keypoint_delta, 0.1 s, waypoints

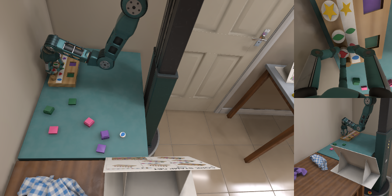R -419 856 846, -1 100 0, 77 1 -63, 23, tips 0 -18 151, 18 11 151, -17 10 151. Base. Camera 919, 13 77 63, 99 -16 0

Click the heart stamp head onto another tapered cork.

R500497500499501504505501497t500498500i502501500m498501500 B500500500
